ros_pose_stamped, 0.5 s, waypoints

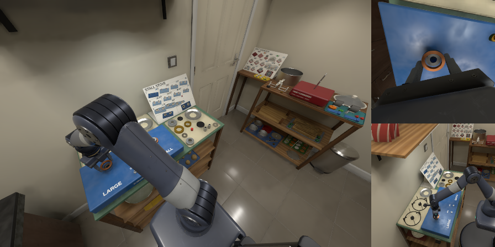R 514 225 111, -1 0 -100, 43 -90 0, 57. Base. Camera 4 102 729, 54 -46 -71, -64 -76 0
pose: {position: {x: 0.5145, y: 0.2254, z: 0.1113}, orientation: {x: -0.975, y: -0.220, z: 0.003, w: 0.000}}
gripper: {position: 0.0571}
base: {forward: 0.0000, left: 0.0000, turn_left: 0.000}

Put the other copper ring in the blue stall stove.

pose: {position: {x: 0.5140, y: 0.2236, z: 0.1112}, orientation: {x: -0.976, y: -0.220, z: 0.003, w: 0.000}}
gripper: {position: 0.0454}
base: {forward: 0.0000, left: 0.0000, turn_left: -0.001}
